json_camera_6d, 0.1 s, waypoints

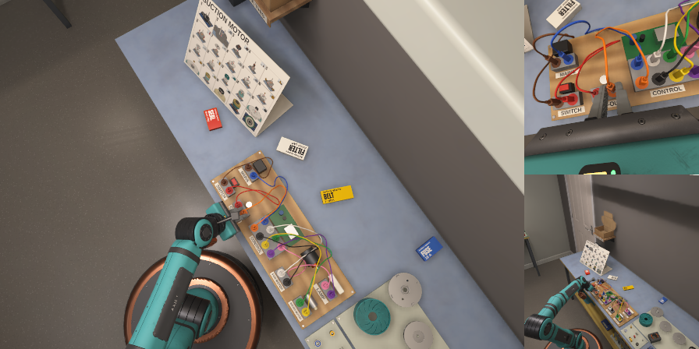R -70 130 1196, 54 -15 83, 53 82 -20, 15. Base. Camera 1268, -1 -23 -97
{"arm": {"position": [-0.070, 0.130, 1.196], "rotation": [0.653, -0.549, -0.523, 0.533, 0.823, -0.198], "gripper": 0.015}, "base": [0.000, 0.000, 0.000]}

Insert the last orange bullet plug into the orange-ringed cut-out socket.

{"arm": {"position": [-0.071, 0.130, 1.202], "rotation": [0.629, -0.544, -0.556, 0.532, 0.822, -0.202], "gripper": 0.000}, "base": [0.000, 0.000, 0.000]}
